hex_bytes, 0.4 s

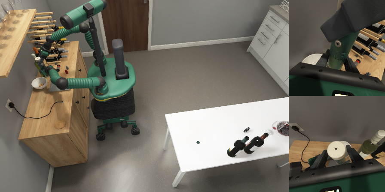R -979 1098 1287, -60 74 -31, -47 0 88, 66. L -988 1200 1303, -71 41 58, 63 0 77, 47. Base. Camera 1413, 1 78 63, 100 -1 0

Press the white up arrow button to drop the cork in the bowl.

8B8819B1F8358137DC6566D85929BB84980A7ECA9B800800800
